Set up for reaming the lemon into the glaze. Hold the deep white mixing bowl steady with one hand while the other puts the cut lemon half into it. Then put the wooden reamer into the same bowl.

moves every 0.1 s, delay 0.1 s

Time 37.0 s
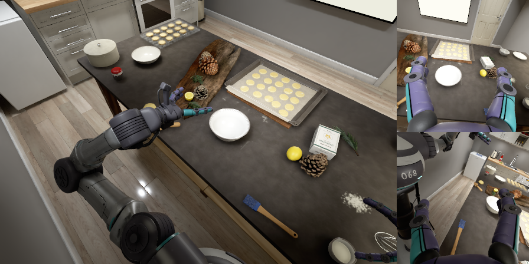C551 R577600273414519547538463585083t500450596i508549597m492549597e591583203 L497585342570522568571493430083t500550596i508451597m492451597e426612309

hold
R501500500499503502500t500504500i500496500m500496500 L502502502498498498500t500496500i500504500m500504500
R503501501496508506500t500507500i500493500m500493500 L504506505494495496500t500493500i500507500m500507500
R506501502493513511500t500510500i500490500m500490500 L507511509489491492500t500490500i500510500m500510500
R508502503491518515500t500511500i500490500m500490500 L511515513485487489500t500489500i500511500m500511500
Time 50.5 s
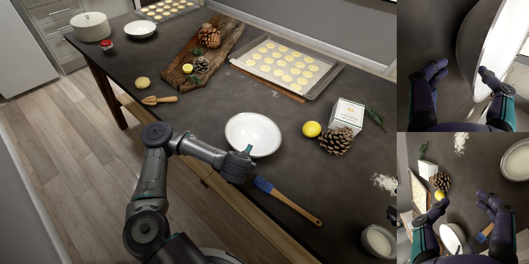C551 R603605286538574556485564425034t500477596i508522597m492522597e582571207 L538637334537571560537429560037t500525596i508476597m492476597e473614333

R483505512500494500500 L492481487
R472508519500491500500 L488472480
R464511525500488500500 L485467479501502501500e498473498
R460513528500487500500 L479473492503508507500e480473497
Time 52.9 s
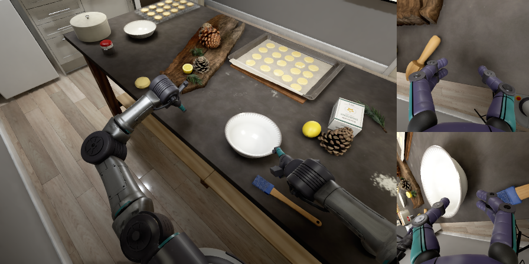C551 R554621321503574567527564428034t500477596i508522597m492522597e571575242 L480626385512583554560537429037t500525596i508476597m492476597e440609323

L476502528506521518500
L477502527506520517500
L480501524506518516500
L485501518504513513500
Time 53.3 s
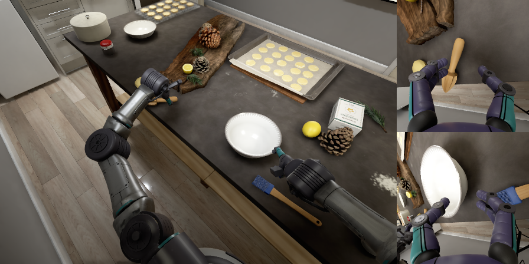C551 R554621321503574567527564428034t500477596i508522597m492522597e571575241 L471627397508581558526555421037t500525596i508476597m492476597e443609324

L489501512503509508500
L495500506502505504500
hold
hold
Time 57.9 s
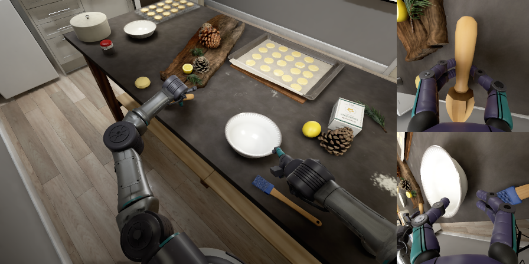C551 R554621321503574567527564428034t500477596i508522597m492522597e571575242 L487636399498580561525559423012t500512596i508488597m492489597e455607330

L544500482499491500500
L541502483500492500500
L536505484500493500500
L527511487500496500500
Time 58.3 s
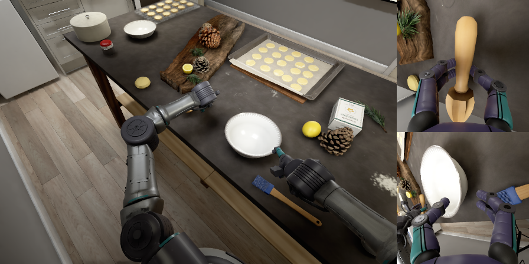C551 R554621321503574567527564428034t500477596i508522597m492522597e571575242 L505637391491580559534559427012t500512596i508488597m492489597e466606332

L518516491500498500500e512507502
L509516495e505509501
L504513498
hold
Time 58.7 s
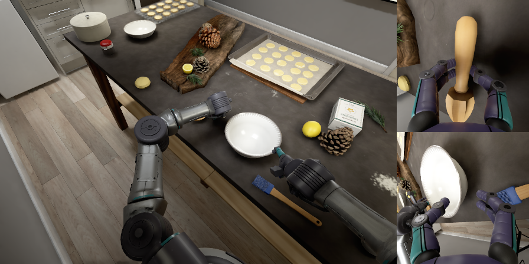C551 R554621321503574567527564428034t500477596i508522597m492522597e571575241 L512643388489580559537559428012t500512596i508488597m492489597e470608333

L500502499
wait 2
L500499500t500485493i500513495m500511495
Lt500495498i500505499m500504499
Lt500501500i500499500m500499500
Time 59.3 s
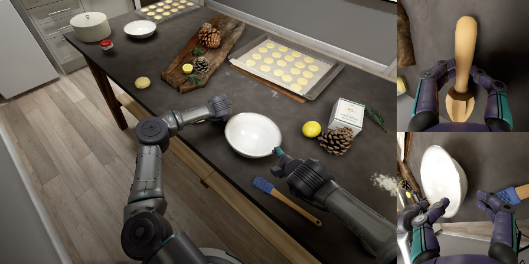C551 R554621321503574567527564428034t500477596i508522597m492522597e571575242 L512644388489580559537558428013t500513596i508488597m492489597e470609333

hold
Li500499500m500499500
Lt500500499i500499500m500499500
Lt500502500i500497500m500497500
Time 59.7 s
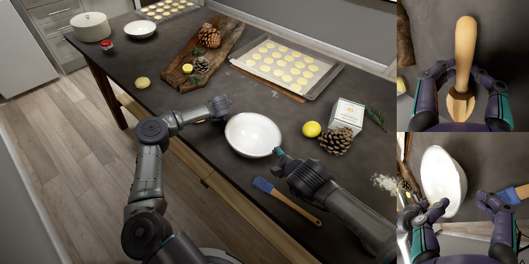C551 R554621321503574567527564428034t500477596i508522597m492522597e571575242 L512644388489580559537558428017t500515596i508486597m492487597e470609333

Lt500505500i500495500m500495500
hold
Lt500503500i500498500
hold
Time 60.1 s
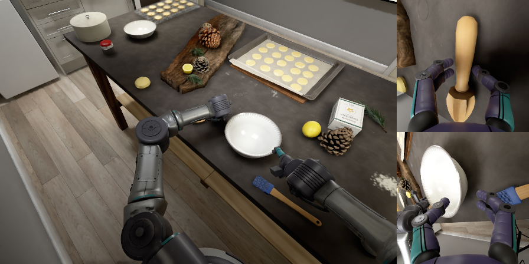C551 R554621321503574567527564428034t500477596i508522597m492522597e571575242 L512644388489580559537558428025t500518596i508481597m492483597e470609333

L500500500
Li500500499
hold
Lt500502500
hold
L500498499
L500490497
L500480496501500499500
L495471499503498496500t500499500
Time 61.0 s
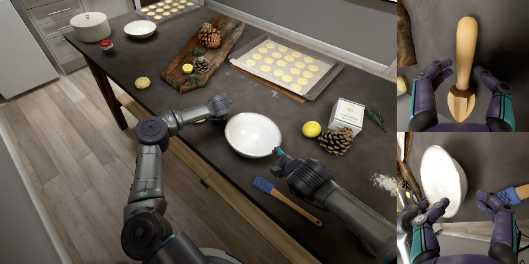C551 R554621321503574567527564428034t500477596i508522597m492522597e571575241 L512641387489580559537558428026t500520596i508482596m492482597e469607333

L490466505506496491500t500499500
L482470513511493486500
L476477521514491482500
L475484527515491480500
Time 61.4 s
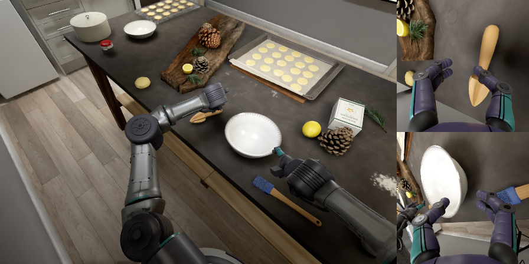C551 R554621321503574567527564428034t500477596i508522597m492522597e571575242 L507629391496574568551560438026t500519596i508482596m492482597e461605331

L476488529516491480500
L477491531516491480500
L478494533516491479500
L479497535516490479500
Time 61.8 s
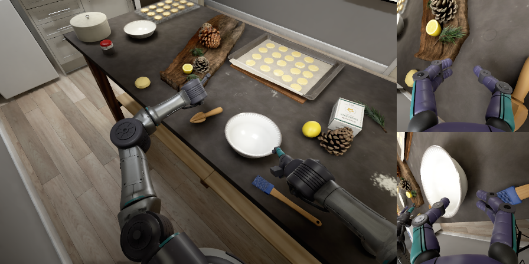C551 R554621321503574567527564428034t500477596i508522597m492522597e571575242 L497624404506556583575552460026t500519596i508481596m492482597e455608330

L480498535515490480500
L482499533514492482500
L484499529513493484500
L488499522510494488500
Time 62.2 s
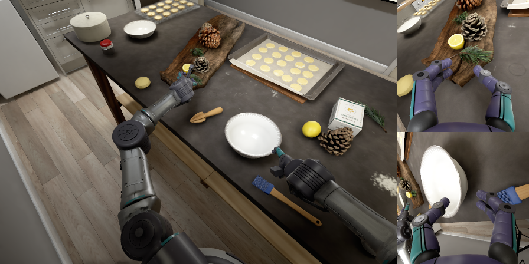C551 R554621321503574567527564428034t500477596i508522597m492522597e571575242 L489623419507535593592534480026t500519596i508482596m492482597e458610331

L492499515506496492500
L496499507503498495500
hold
hold
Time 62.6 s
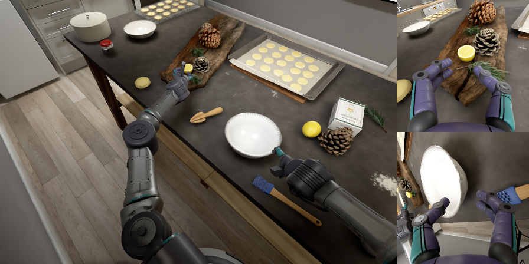C551 R554621321503574567527564428034t500477596i508522597m492522597e571575242 L486622424506526596596524487026t500519596i508482596m492482597e461611332

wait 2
R500499500 L500500500
Re501503499 L500502500e500506500
R500499500e501507499 L500507500e500511500
Re500510498 L500512500e500514500
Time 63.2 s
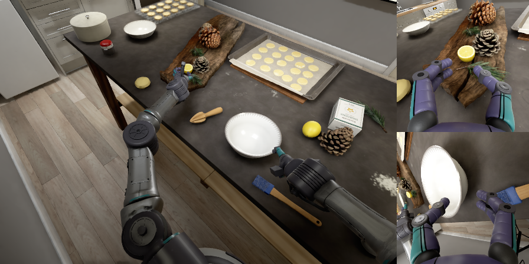C551 R554620321503574567527564428034t500477596i508522597m492522597e571576241 L486623424506526596596525487026t500519596i508482596m492482597e461613332

Re499513497 L500515500e500515500
Re499514497 L500516499e499516500
Re499513498 L500514499e499516500
Re499511498 L500512500e500513500
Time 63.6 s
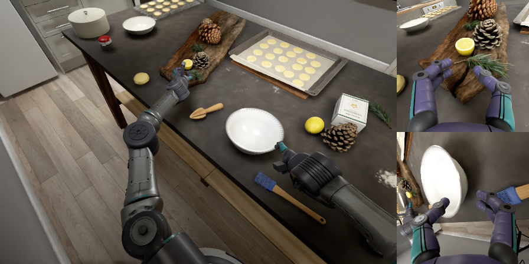C551 R554613321503574567527564428034t500477596i508522597m492522597e571575240 L486622424506526596596525487026t500519596i508482596m492482597e461613332

R500500499 L500509500e500509500
hold
hold
hold
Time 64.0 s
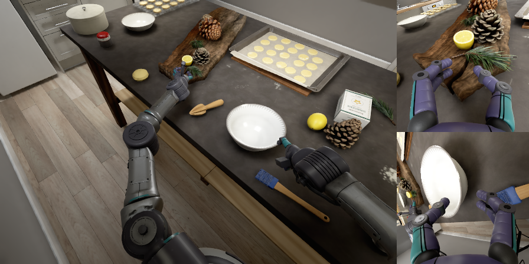C551 R554610321503574567527564428034t500477596i508522597m492522597e571573240 L486622424506526596596525487026t500519596i508482596m492482597e461612332

hold
L501504505t500498500i500501500m500503500
R500500500 L501507509501500501500t500495500i500505500m500506500
L501509509i500508500
L501509507t500495500i500505500m500506500
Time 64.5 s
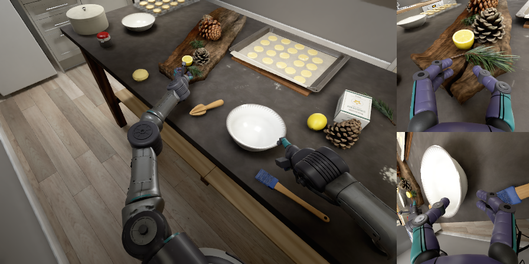C551 R554610321503574567527564428034t500477596i508522597m492522597e571573240 L486624427506526596596525487020t500516596i508484597m492485597e467613333

L500508504t500495500i500505500m500506500
L500508502t500495500i500505500
L500507501t500496498i500503499m500504498
L500506500t500486494i500511496m500512495
